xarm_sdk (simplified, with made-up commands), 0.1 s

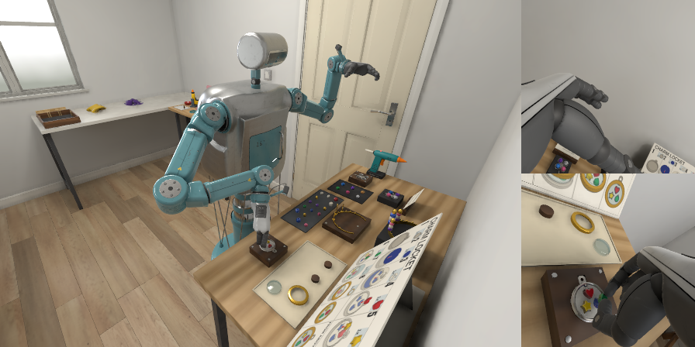R 391 -290 42, 0 0 -100, 62 -78 0, 1, tips 18 34 106, 19 56 108, 7 44 65. L 354 347 497, 45 -86 -24, -89 -46 -2, 96, tips 15 12 123, 21 -106 124, 4 -106 125. Base. Camera 783 -726 636, -59 64 -49, 73 68 0
right.set_servo_cartesian([390.9, -290.1, 41.8, -179.8, -0.1, 38.6])
right.set_gripper_position(5)
right.move_thumb(17.6, 34.4, 106.0)
right.move_index(18.8, 56.2, 108.1)
right.move_middle(6.7, 43.8, 64.8)
left.set_servo_cartesian([353.5, 347.0, 497.5, -175.4, -76.2, -66.9])
left.set_gripper_position(850)
left.move_thumb(15.1, 11.9, 123.1)
left.move_index(21.2, -105.6, 124.3)
left.move_middle(4.1, -106.1, 125.3)
base.move(0.0, 0.0, 0.0)

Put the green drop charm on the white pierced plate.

right.set_servo_cartesian([391.5, -290.9, 40.8, -179.8, -0.1, 37.6])
right.set_gripper_position(0)
right.move_thumb(17.7, 37.9, 104.1)
right.move_index(18.8, 51.9, 105.9)
right.move_middle(6.6, 43.8, 65.5)
